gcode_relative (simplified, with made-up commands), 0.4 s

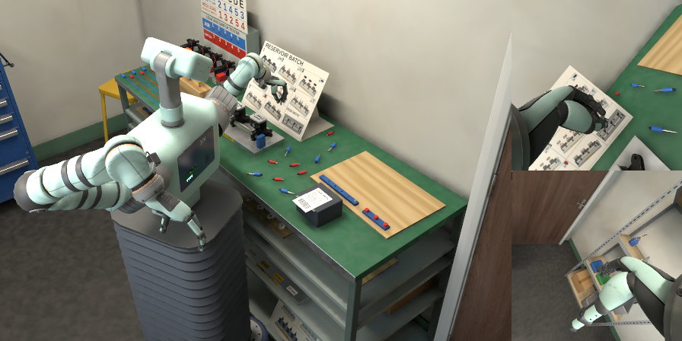R 354 -433 505, 0 0 -100, 100 0 0, 81, tips 13 -10 103, 18 89 104, 3 90 105. L 59 595 215, 6 4 -100, -56 -83 -7, 3, tips 13 -33 105, 20 -50 105, 5 -47 105. Base. Camera 901 -1059 1284, -40 69 -60, 88 48 -4

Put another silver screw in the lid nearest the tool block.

T1 G91 G1 X-0.4 Y0.0 Z0.1
T2 G91 G1 X-89.5 Y15.9 Z21.5 A0.8 B-0.8 C5.8 S1.4
